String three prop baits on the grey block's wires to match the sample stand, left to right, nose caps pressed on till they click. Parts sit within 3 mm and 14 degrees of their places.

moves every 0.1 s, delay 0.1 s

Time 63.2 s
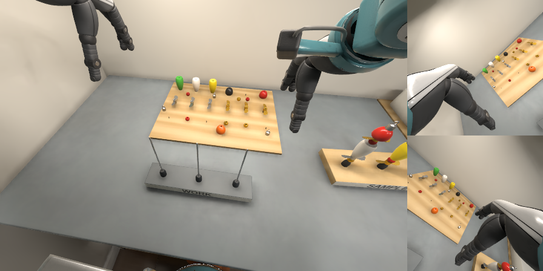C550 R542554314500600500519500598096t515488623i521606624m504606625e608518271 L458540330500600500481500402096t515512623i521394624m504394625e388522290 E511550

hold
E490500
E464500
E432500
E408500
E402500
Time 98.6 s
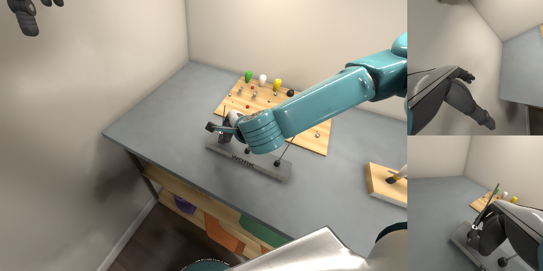C550 R515605336465593514526495596001t517534606i519557608m507545562e591535317 L445519321486599498528502404096t515512623i521394624m504394625e405509266 E481550

Rt499500500i499500500
R500501500t500499500i500501500
Rt500498500i500502500
R500499500t500497500i500502500
R500497500t500497500i500503500
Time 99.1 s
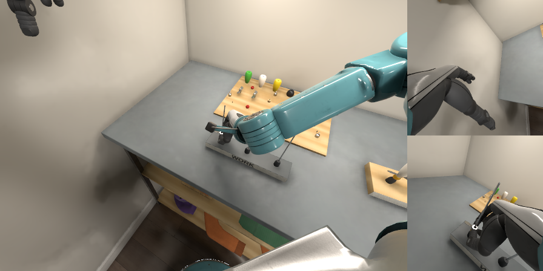C550 R515605336465593514526495596003t517533606i518558608m507545562e591536317 L445519321486599498528502404096t515512623i521394624m504394625e405509266 E481550

R500493500t500492500i499509499m500499504
R501488500t499489500i498514499m500499506
R502480500t498485504i498517501m500500506
R503471499t498489503i498512502m500500506
R503460499m500500506e510477492
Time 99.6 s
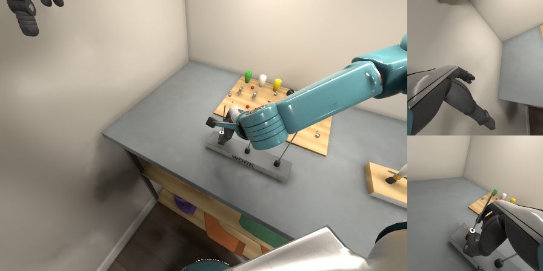C550 R515600336465593514526495596023t516520607i517573608m507544568e593533316 L445519321486599498528502404096t515512623i521394624m504394625e405509266 E481550

R504452499t500498500e512472489
R506450504e515475486 Le499499499
R511453512e518482483
R516468524500502500500e519491484
R520489538500506500500
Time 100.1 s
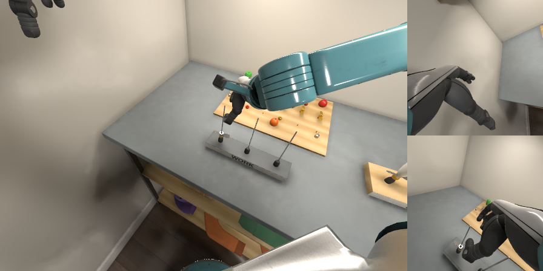C550 R518577338465593514527495596032t516514609i515579610m507544574e600523311 L445520321486599498528502404096t515512623i521394624m504394625e405510267 E481550

R522507546500510500500
R523513548500514500500
R523515547500516500500
R522516547500517500500e491503509
R522516548500517501500
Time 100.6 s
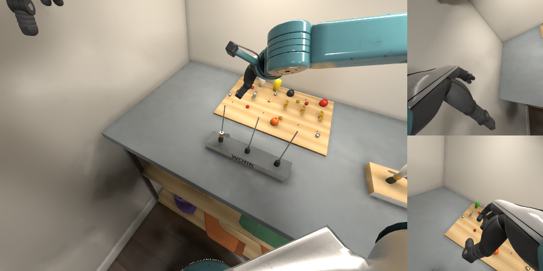C550 R529577361468593520544496590032t516514609i515579610m507544574e603524309 L445519321486599498528502404096t515512623i521394624m504394625e405509266 E481550

R522515547501517501500
R522516547501517500500
R522516548500517500500
R522516548500517500500
R522515547500517500500e472507515
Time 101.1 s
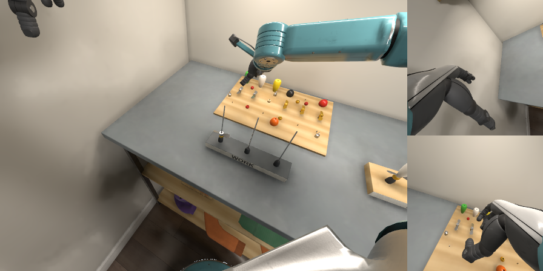C550 R541586386475593528569497572032t516514609i515579610m507544574e595528314 L445519321486599498528502404096t515512623i521394624m504394625e405510266 E481550

R521516546501516500500e469510515
R522517545501515500500e466514515
R521519539501511500500e469516512
R519520530501506500500
R515519519
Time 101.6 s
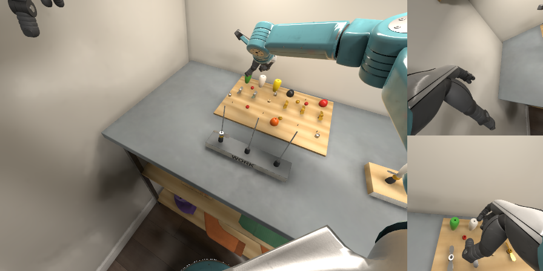C550 R553595410483593533586498551032t516514609i515579610m507544574e580534321 L445519321486599498528502404096t515512623i521394624m504394625e405510266 E481550

R510515509
R506510504
R503505502500500499500
R501503501
hold
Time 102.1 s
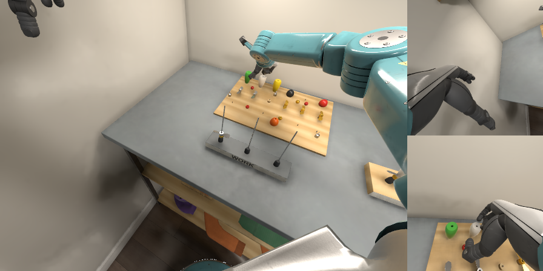C550 R558601415484593534587497550032t516514609i515579610m507544574e576539323 L445519321486599498528502404096t515512623i521394624m504394625e405510266 E481550

hold
hold
R509504501t501505497i501496498
R517509503
R516514503i501496499
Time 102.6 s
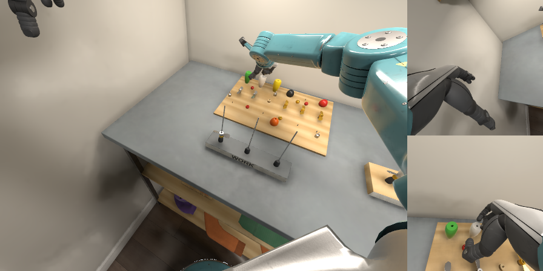C550 R560602416484593534587497550031t516515608i516578609m507544574e576540323 L445519321486599498528502404096t515512623i521394624m504394625e405510266 E481550

R509516502t500505500i500495500
R504514501t500504500i500495500
R501509501i500495500
Ri501495500
Rt501501500i501495500
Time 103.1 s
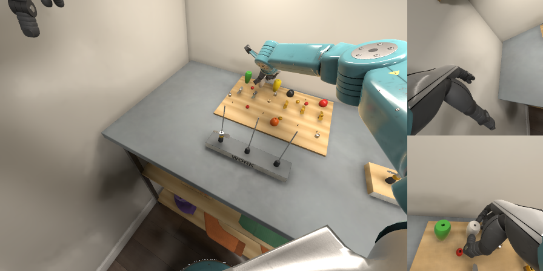C550 R564609417484593534587497550020t516522606i517571608m507544574e576544322 L445519321486599498528502404096t515512623i521394624m504394625e405510266 E481550

R500500500t501503500i501495500
Rt500504500i500495500
R500496500t500503500i500499500
R500491500t500501499i500498499
R499485498t500503498i501496497m500500498
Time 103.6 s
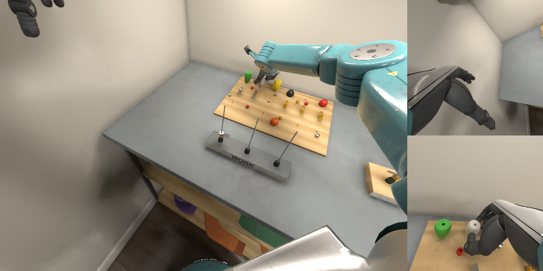C550 R564609417484593534587497550015t517525607i517565608m507544574e576544322 L445519321486599498528502404096t515512623i521394624m504394625e405510266 E481550

R497480495t500504498i501494497m500500497
R493475487500498500500m500500497e518478494
R487472477500496500500t500505499i501493498m500500497
R482474467500492500500m500500497
R478477462500488501500m500500497
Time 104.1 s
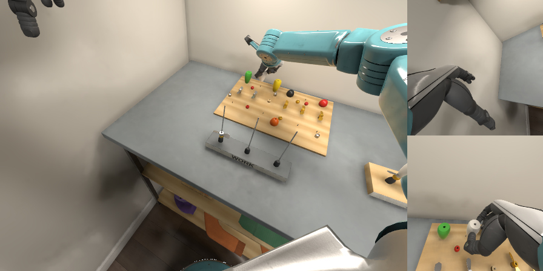C550 R561598411483593534585496552013t517526607i518565607m507544570e584536320 L445519321486599498528502404096t515512623i521394624m504394625e405510266 E481550

R476479459499485501500
R476479459499485500500t500504497m500500497
R476479458499485500500
R476480458499485500500m500500497e521490485
R476480458499484500500e518489486
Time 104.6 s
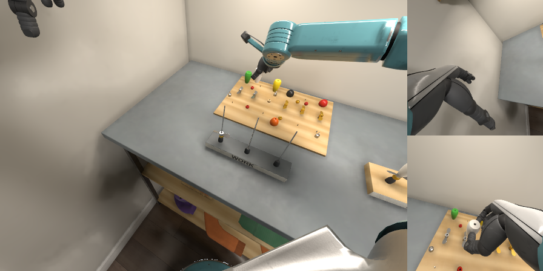C550 R549586390475593529570497571013t518526607i517565608m507544566e599529312 L445519321486599498528502404096t515512623i521394624m504394625e405510266 E481550

R475479459499484500500
R476479459499485500500m500501498
R476480459499485500500
R475480459500485500500
R475479459500485500500
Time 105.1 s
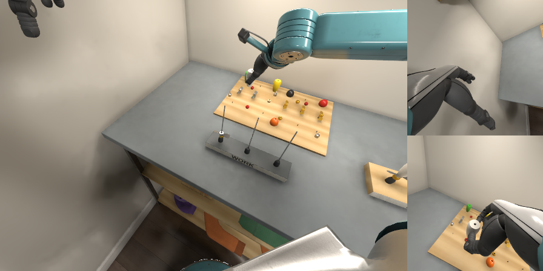C550 R537575368469593521548497587013t518526607i517565608m507545563e606525306 L445519321486599498528502404096t515512623i521394624m504394625e405510266 E481550

R476479459499485500500e504490494
R476480459499485500500e502487495
R475481459499486500500
R476483461499488500500
R480491469499492500500
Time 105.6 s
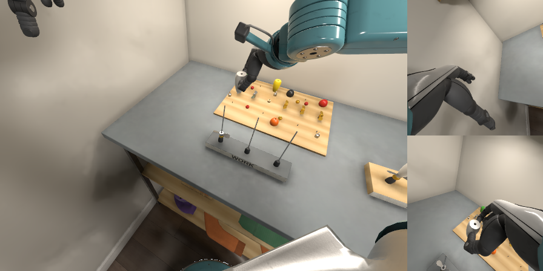C550 R524564346465593512524496597013t518526607i517565608m507545562e607520304 L445519321486599498528502404096t515512623i521394624m504394625e405510266 E481550

R485499479
R492506491
R498509500
R500508503
R500505503
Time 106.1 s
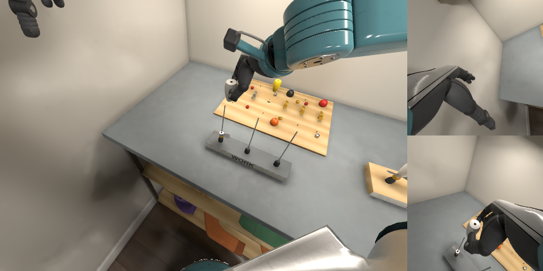C550 R517564337464593509517497598013t518526607i517565608m507545562e604518306 L445519321486599498528502404096t515512623i521394624m504394625e405510266 E481550

hold
hold
hold
R498501499500499501500
R495502498499499502500
R495503497499500502500
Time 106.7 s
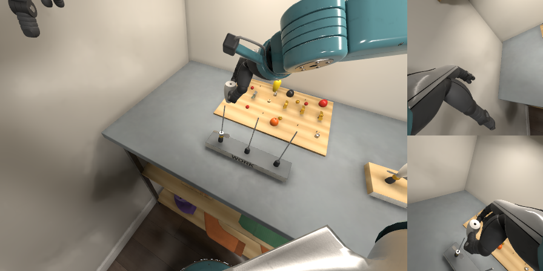C550 R517565337463593509517497599013t518526607i517565608m507545562e604519306 L445519321486599498528502404096t515512623i521394624m504394625e405510266 E481550

R496503498
R497504499500500501500
R498505499
R500506499
R500507500
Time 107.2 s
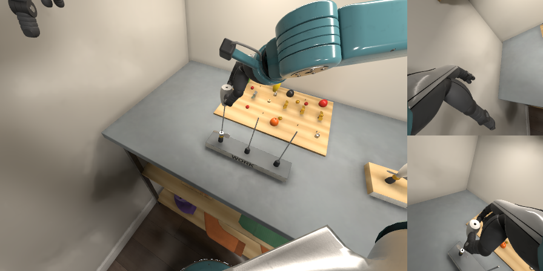C550 R515567336461592508517499599013t518526607i517565608m507545562e603519308 L445519321486599498528502404096t515512623i521394624m504394625e405510266 E481550

R500509501e498501501
R500512500e500501501
R500519500
R500526500
R500534500
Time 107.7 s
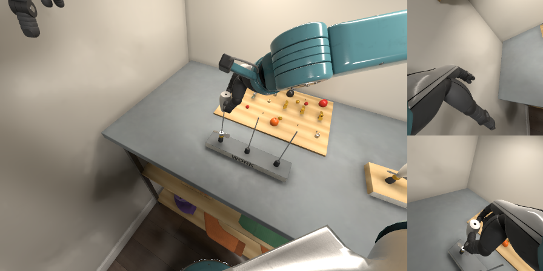C550 R515573336461592508516498599013t518526607i517565608m507545562e602521308 L445519321486599498528502404096t515512623i521394624m504394625e405510266 E481550

R500538500
R500536499
R500530500e496513505
R500521500e496507504
R500513500
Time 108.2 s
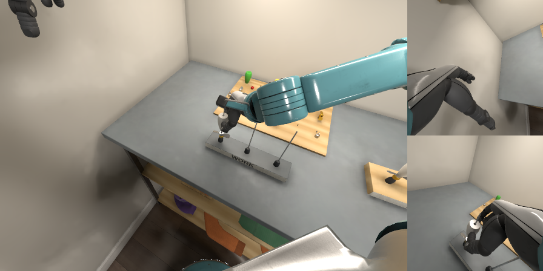C550 R515591336461592508517499599013t518526607i517565608m507545562e600530312 L445519321486599498528502404096t515512623i521394624m504394625e405510266 E481550

R500506500
hold
hold
R500500500
hold
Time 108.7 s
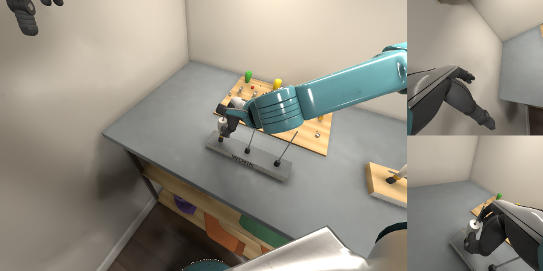C550 R515594336461592508517498599013t518526607i517565608m507545562e600531312 L445519321486599498528502404096t515512623i521394624m504394625e405509266 E481550

Rt499502499i501496499
R500501500t499500500i500499500
Rt500499500i500501500
Rt500498500i500501500
R502498500t500497500i500502499
R505493499t500497500i500503499
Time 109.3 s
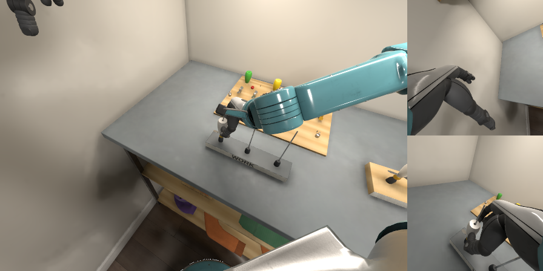C550 R515594336461592508517498599015t517525607i517567609m507545562e600531312 L445519321486599498528502404096t515512623i521394624m504394625e405509266 E481550

R510485499t499495499i499506499m500499504
R516477498t499498499m500499506
R522475506i499503500m500500507
R526478520500501500500m500500506
R525489534500504500500m499500506e516498484
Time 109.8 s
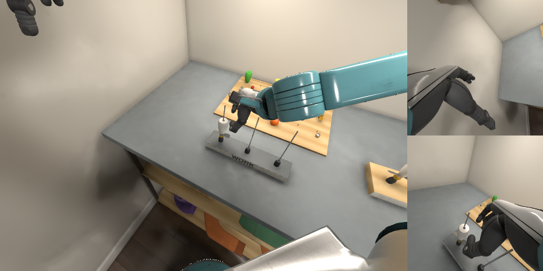C550 R521586337461592508517498599022t517521606i517573607m507544568e608529306 L445519321486599498528502404096t515512623i521394624m504394625e405509266 E481550

R520503544500509499500
R515513548500514499500
R513517548501516499500m500500501
R513516549501517499500
R514515549501518499500e478499518
